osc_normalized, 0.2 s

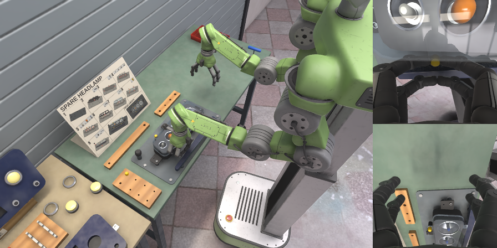R 465 -278 134, 0 1 -100, -97 25 0, 114, tips 19 -65 147, 18 65 147, -18 65 147, -18 -65 146. L 450 141 52, 0 0 -100, -31 -95 0, 11, tips 19 14 130, 18 -14 130, -18 -3 128, -18 11 129. Base. Camera 215 751 1094, 20 -58 -79, -94 -33 0

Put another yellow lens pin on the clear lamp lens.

[0.000, 0.000, 0.000, 0.000, 0.000, 0.000, -0.81, 0.000, 0.000, 0.000, 0.000, 0.000, 0.000, 0.000, 0.000, 0.000, 0.000, 0.000, 0.000, 0.000, 0.000, 0.000, 0.000, 0.000, 0.000, 1.00, 0.000, 0.018, 0.012, 0.003, -0.028, 0.018, 0.000, -0.014, 0.005, 0.000, 0.014, 0.005, 0.000, 0.000, 0.000]
